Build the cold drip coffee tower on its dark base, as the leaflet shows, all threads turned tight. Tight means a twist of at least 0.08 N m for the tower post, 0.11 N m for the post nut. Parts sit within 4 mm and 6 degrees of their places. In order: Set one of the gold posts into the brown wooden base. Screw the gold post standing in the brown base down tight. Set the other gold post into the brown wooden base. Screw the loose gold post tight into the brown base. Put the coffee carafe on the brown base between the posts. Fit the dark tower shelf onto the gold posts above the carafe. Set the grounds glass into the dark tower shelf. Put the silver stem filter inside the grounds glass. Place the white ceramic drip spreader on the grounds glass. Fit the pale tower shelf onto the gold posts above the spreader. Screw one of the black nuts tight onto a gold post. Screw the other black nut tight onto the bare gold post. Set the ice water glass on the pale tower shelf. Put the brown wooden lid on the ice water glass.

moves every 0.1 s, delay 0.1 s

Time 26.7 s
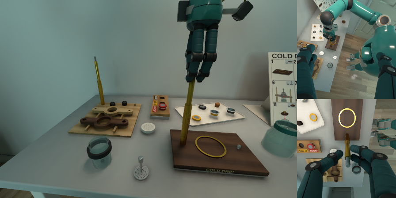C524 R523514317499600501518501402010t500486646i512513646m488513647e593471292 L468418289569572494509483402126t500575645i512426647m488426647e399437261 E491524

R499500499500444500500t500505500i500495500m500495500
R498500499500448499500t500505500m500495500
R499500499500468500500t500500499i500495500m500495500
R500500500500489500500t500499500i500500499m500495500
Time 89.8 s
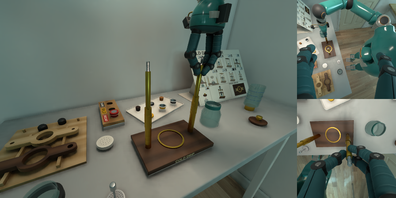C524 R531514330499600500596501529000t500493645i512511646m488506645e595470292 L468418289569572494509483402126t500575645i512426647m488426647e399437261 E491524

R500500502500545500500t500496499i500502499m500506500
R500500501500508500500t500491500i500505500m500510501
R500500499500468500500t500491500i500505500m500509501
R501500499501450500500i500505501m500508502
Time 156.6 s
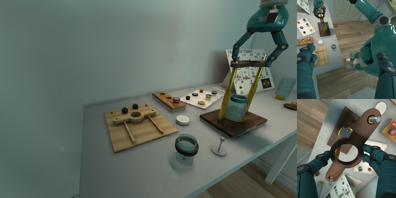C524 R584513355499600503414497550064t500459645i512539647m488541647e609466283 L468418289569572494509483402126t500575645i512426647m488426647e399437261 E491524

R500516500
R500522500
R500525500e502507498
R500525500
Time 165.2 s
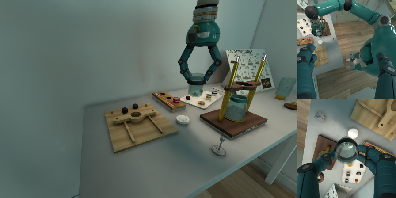C524 R540519351506600507418501557042t500471645i512529647m488529647e590470294 L468417289569572494509483402126t500575645i512426647m488426647e399436261 E491524

R536479531499497501500m500489498
R539480526499497501500
R544482516498497501500
R547485505498497501500t500512497i500489497
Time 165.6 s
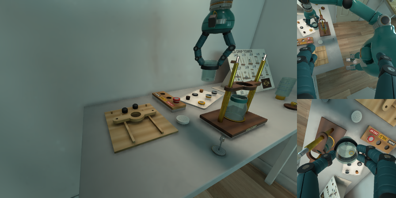C524 R557510362504600504415501553042t500471645i512529647m488529647e589465294 L468417289569572494509483402126t500575645i512426647m488426647e399436261 E491524

R549487494498497501500m500490497e526490488
R547491486498497501500t500511497
R542496483498497501500i500490498m500491498
R535502484498498501500
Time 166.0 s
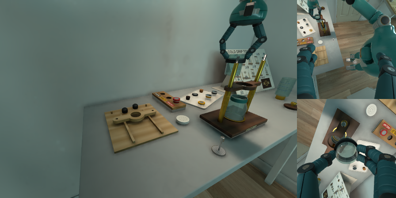C524 R577507358502600501413501549042t500470645i512529647m488529647e602462288 L468417289569572494509483402126t500575645i512426647m488426647e399437261 E491524

R522509490i500489497
R509514496
R502510499
R500503500
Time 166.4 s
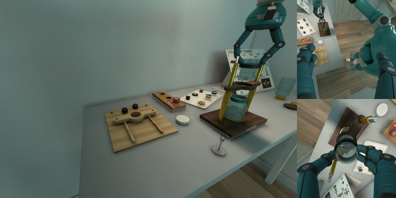C524 R583511355501600500412501548042t500471645i512529647m488529647e607464285 L468417289569572494509483402126t500575645i512426647m488426647e399437261 E491524

hold
hold
R501504500501499501500
R502508500502499503500
R502510499
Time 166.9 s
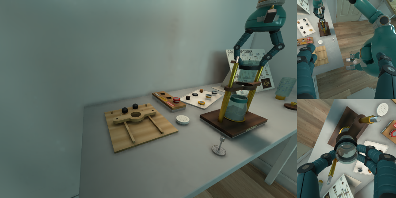C524 R584513355499600502412499548042t500471645i512529647m488529647e608465284 L468417289569572494509483402126t500575645i512426647m488426647e399436261 E491524

R500509499501500501500
R500511500
R500514500
R500518500
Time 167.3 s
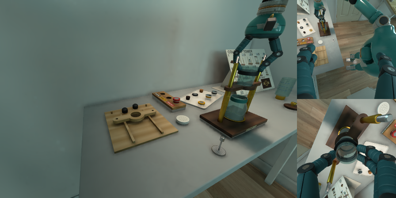C524 R584518355498600503412497548042t500471645i512529647m488529647e610467283 L468417289569572494509483402126t500575645i512426647m488426647e399436261 E491524

R500520500
R500516500
R500511500
R500505500
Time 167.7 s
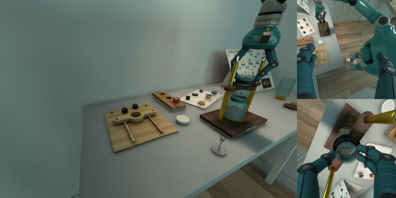C524 R584525355498600503412497548042t500471645i512529647m488529647e610471283 L468417289569572494509483402126t500575645i512426647m488426647e399436261 E491524

R500502500
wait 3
Rt500508498i500492498m500493498
Rt500503499i500497499m500497499
Rt500499500i500501500m500501500
Rt500498500i500503500m500503500
Rt500497500i500504500m500504500
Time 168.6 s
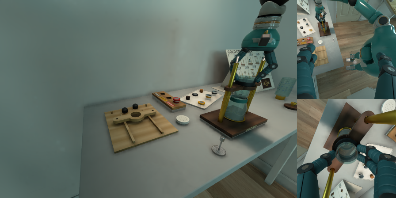C524 R584525355498600503412497548045t500469645i512531646m488531647e610471283 L468418289569572494509483402126t500575645i512426647m488426647e399437261 E491524

Rt500496500i500505500m500505500
Rt500490500i500508500m500509500
Rt500493500m500507500
Ri500504500m500504500
hold
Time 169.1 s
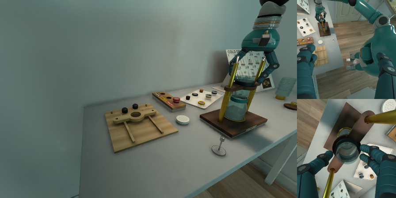C524 R584525355498600503412497548061t500460645i512538646m488539647e610471283 L468417289569572494509483402126t500575645i512426647m488426647e399436261 E491524

hold
hold
R500489500
R499478500t500504500i500496500m500496500
R497471501501501500500t500512500i500488500m500488500e498484501
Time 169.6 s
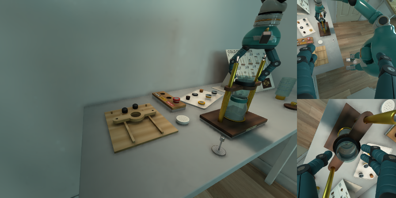C524 R584522355498600503412497548061t500460645i512539646m488539647e610470283 L468417289569572494509483402126t500575645i512426647m488426647e399436261 E491524

R493472503501503499500i500488500m500488500
R480483511503507497500t500512500i500488500m500488500
R465497520505511495500t500503499i500497499m500497499
R457504525506513494500t500513496i500490497m500489497
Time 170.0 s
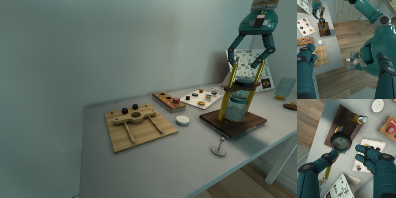C524 R575514360503600507417498556034t500474645i512525646m488525647e603466287 L468418289569572494509483402126t500575645i512426647m488426647e399437261 E491524

R455507523506514494500t500502500i500498500m500498500
R456511514506516496500t500510497i500492498m500491498
R458514502504517497500t500498502i500500501m500500501
R463518487501517499500t500505499i500496499m500495499
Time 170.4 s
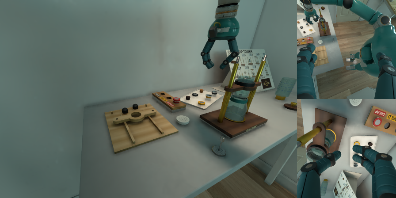C524 R556518366512598513433498574020t500482643i512519645m488519645e588468294 L468418289569572494509483402126t500575645i512426647m488426647e399437261 E491524

R469521475500517501500t500514495i500489497m500488497
R477524466498517503500t500500501i500500501m500499501e511512496
R483524460497516505500t500492503i500505502m500506502
R490524457497516505500
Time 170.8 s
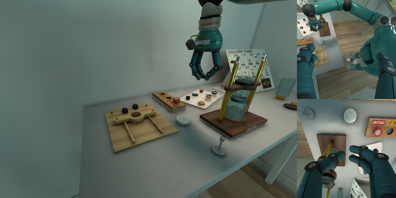C524 R545528352511599508453498588016t500484644i512517645m488516646e592474293 L468418289569572494509483402126t500575645i512426647m488426647e399437261 E491524

R496523456498516505500
R503524456498515505500
R508524456498515504500
R510522457498514504500
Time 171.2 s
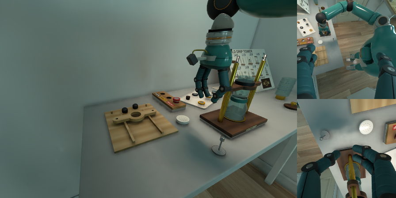C524 R546538332505600503475498597026t500478645i512521646m488521646e604480286 L468417289569572494509483402126t500575645i512426647m488426647e399436261 E491524

R510521460498512504500
R509516469498510503500e521502483
R506511478499507502500
R503506489
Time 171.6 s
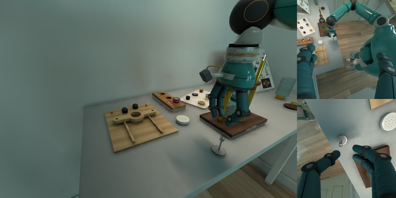C524 R549545319501600501489499599026t500478645i512521646m488521646e612482280 L468417289569572494509483402126t500575645i512426647m488426647e399437261 E491524

R501502497499501501500
hold
hold
R499508497
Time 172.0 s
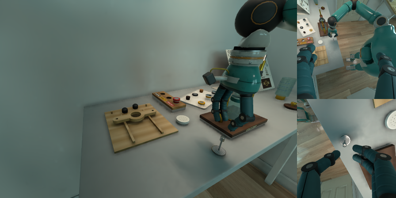C524 R550546317500600500491500600026t500478645i512521646m488521646e614482278 L468417289569572494509483402126t500575645i512426647m488426647e399437261 E491524

R498517495
R498521495
R499520496500500499500
R499518497
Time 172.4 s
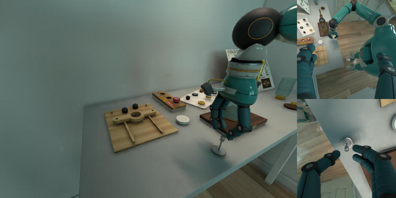C524 R549554315500600500491500600026t500478645i512521646m488521646e614486277 L468417289569572494509483402126t500575645i512426647m488426647e399436261 E491524

R499515499
R500509500
hold
hold
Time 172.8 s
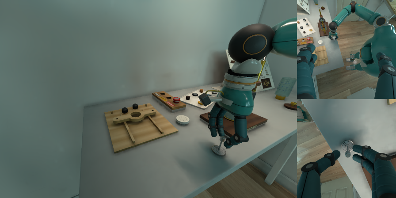C524 R549558315500600500491500600026t500478645i512521646m488521646e613488277 L468417289569572494509483402126t500575645i512426647m488426647e399436261 E491524

hold
R501500500
R502499500t500503500i500497500m500496500
Rt500504500i500496500m500495500
Rt500504500
Rt500504500i500496500m500495500
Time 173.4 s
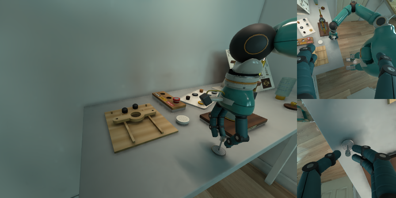C524 R549558315500600500491500600020t500481645i512518646m488517646e613488277 L468417289569572494509483402126t500575645i512426647m488426647e399436261 E491524

Rt500504500i500496500m500495500
Rt500504500i500496500m500495500
Rt500504500i500496500m500495500
Rt500504500i500496500m500495500
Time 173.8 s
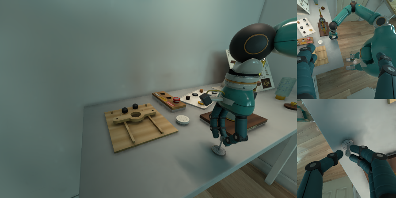C524 R549558315500600500491500600011t500486645i512514646m488512647e613488277 L468417289569572494509483402126t500575645i512426647m488426647e399436261 E491524

Rt500504500i500496500m500495500
Rt500504500i500496500m500495500
Rt500504500i500496500m500495500
Rt500501500i500499500m500499500
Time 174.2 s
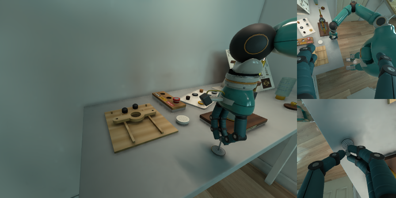C524 R549558315500600500491500600002t500490645i512510647m488507647e613488277 L468417289569572494509483402126t500575645i512426647m488426647e399436261 E491524

Rt500501499m500499499
hold
Rt500503499i500497499m500498499
hold
hold
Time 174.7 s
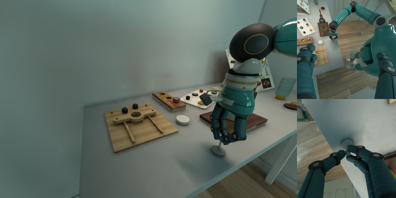C524 R549558315500600500491500600001t500490645i512510647m488506647e613488277 L468417289569572494509483402126t500575645i512426647m488426647e399436261 E491524

R500490500
R500480501
R500473505
R499471511
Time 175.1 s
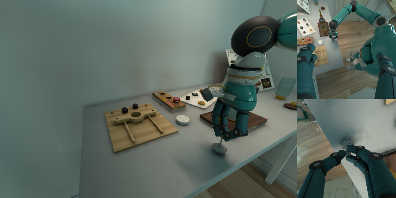C524 R549552315501600500491500600000t500490645i512510647m488506646e614485278 L468417289569572494509483402126t500575645i512426647m488426647e399436261 E491524

R499468521500501500500
R499465530
R499463534499501500500
R499462535499502501500
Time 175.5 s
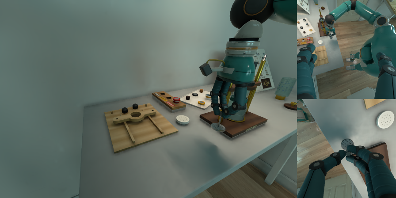C524 R549537325501600500492500600000t500490645i512510647m488505646e609479283 L468417289569572494509483402126t500575645i512426647m488426647e399436261 E491524

R500462535e482481515
R500464534500501500500
R501464535
R503464534500502500500
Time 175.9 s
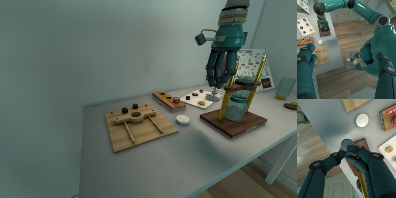C524 R549521341500600499494501600000t500490645i512510647m488505646e600471289 L468417289569572494509483402126t500575645i512426647m488426647e399437261 E491524

R511466533
R521469531
R533474525501501500500
R540480518
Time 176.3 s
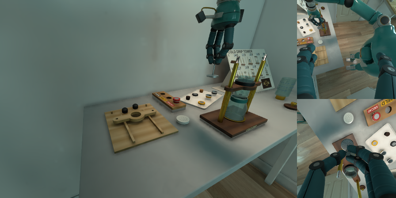C524 R555506355500600499495501600000t500490645i512510647m488505646e594464292 L468418289569572494509483402126t500575645i512426647m488426647e399436261 E491524

R546486506500501499500
R547491496500501499500
R544497491
R536504490500501500500
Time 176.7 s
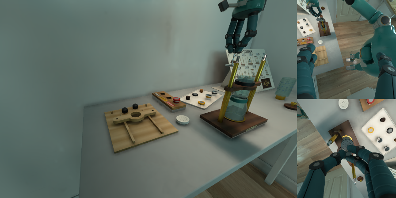C524 R575501357500600499497501600000t500490645i512510647m488505646e602462288 L468418289569572494509483402126t500575645i512426647m488426647e399437261 E491524

R522510494e516501489
R509514498
R501510500
hold
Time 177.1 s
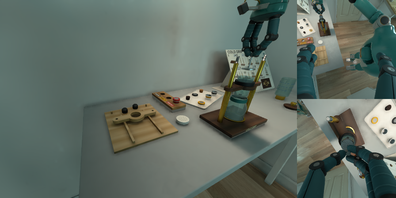C524 R583506355500600499498501600000t500490645i512510647m488505646e606463285 L468418289569572494509483402126t500575645i512426647m488426647e399437261 E491524

R500500500
hold
R501501500
R502506500501500500500
R503511500502500500500
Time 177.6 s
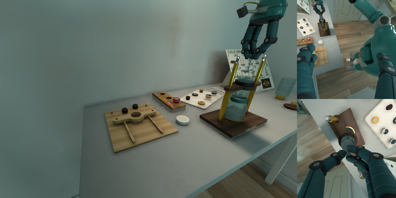C524 R583506355500600499498501600000t500490645i512510647m488505646e607464285 L468418289569572494509483402126t500575645i512426647m488426647e399437261 E491524

R502511500502500501500
R501510500
R500511500
R499514500
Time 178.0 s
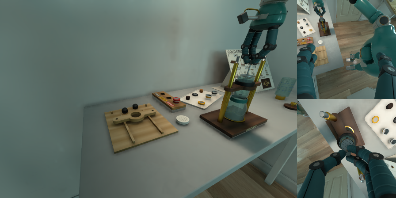C524 R584511355499600501498499600000t500490645i512510647m488505646e609466284 L468418289569572494509483402126t500575645i512426647m488426647e399437261 E491524

R499518500
R500521500
R500518500
R500511500
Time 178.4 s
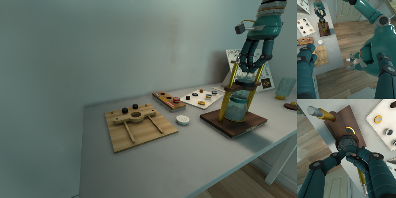C524 R584519355499600501498499600000t500490645i512510647m488505646e609470283 L468418289569572494509483402126t500575645i512426647m488426647e399437261 E491524

R500505500
hold
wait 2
Rt500501499i500498499m500499500
Rt500499500i500499500m500499500
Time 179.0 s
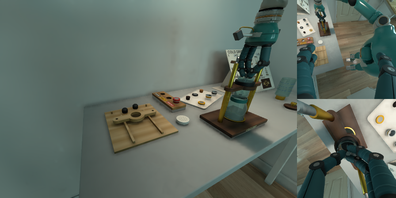C524 R584521355499600501498499600000t500490645i512510647m488505646e609470283 L468418289569572494509483402126t500575645i512426647m488426647e399437261 E491524

R500499500t500498500i500502500m500502500
Rt500497500i500503500m500504500
Rt500496500i500505500m500505500
Rt500496500i500505500m500508500
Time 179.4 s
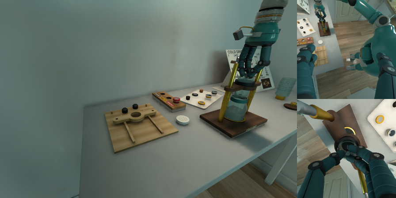C524 R584521355499600501498499600005t500488645i512512647m488508646e609470283 L468418289569572494509483402126t500575645i512426647m488426647e399437261 E491524

Ri500502500m500506500
hold
R501499501
R501498501
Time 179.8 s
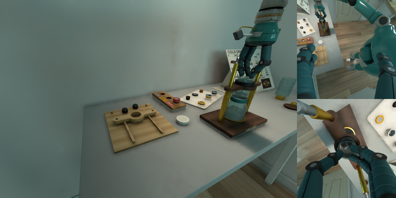C524 R584521355499600501498499600013t500485645i512515647m488514646e609470283 L468418289569572494509483402126t500575645i512426647m488426647e399437261 E491524

R500498501
R499498501
hold
R500499500
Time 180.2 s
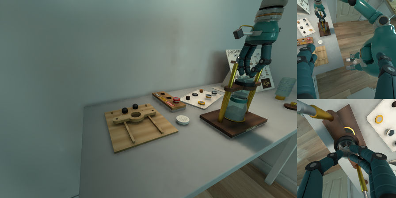C524 R584520355499600501498499600013t500484645i512515647m488514646e609470284 L468418289569572494509483402126t500575645i512426647m488426647e399437261 E491524

hold
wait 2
R500489499
R500478499t500496500i500504500m500505500
R497471497500501500500t500487500i500513500m500513500
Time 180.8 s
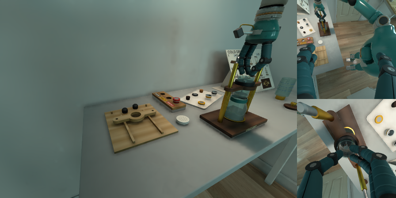C524 R584518355499600501498499600013t500484645i512515647m488514646e609469284 L468418289569572494509483402126t500575645i512426647m488426647e399437261 E491524

R492470495500502500500t500480500i500520500m500521500
R480472491500503500500t500480500i500521500m500521500
R468476487501505500500m500514500e498489501
R459486487501508501500e496494503
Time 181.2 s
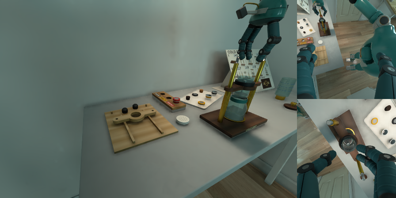C524 R578505352499600502502498600055t500464646i512535647m488535647e608463284 L468418289569572494509483402126t500575645i512426647m488426647e399437261 E491524

R455499490501510502500e492501506
R457517496500511503500
R462529502501511504500
R466538504501511504500
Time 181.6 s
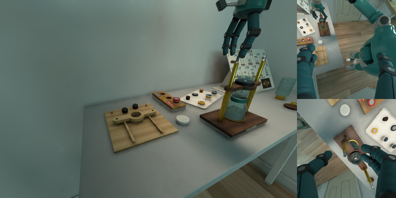C524 R559507348497600504517497599063t500460645i512539647m488539647e604466287 L468417289569572494509483402126t500575645i512426647m488426647e399437261 E491524

R468539504501511504500
R470541504501512504500
R472543504501513504500
R475545503501514504500
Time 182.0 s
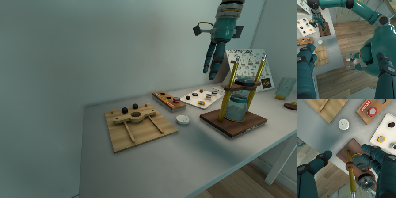C524 R545524350491599506534498594063t500460645i512539647m488539647e598477290 L468417289569572494509483402126t500575645i512426647m488426647e399437261 E491524

R479545502502515505500
R483545500502515505500e497522497
R486542500502515505500
R490533500502512504500
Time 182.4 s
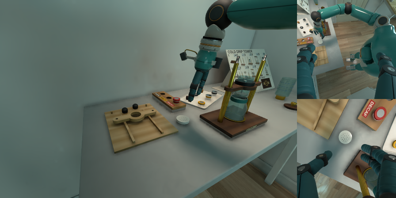C524 R536544351486599510554499584063t500460645i512539647m488539647e595487289 L468417289569572494509483402126t500575645i512426647m488426647e399436261 E491524

R495524499502508502500
R497512499501504501500
hold
hold
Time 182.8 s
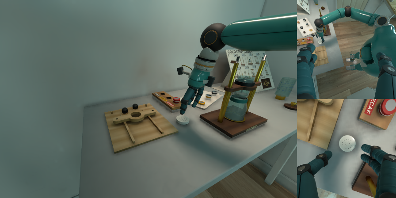C524 R533552350484598513563500578063t500460645i512539647m488539647e595491288 L468418289569572494509483402126t500575645i512426647m488426647e399437261 E491524

hold
R500511503
R498521505
R497525505
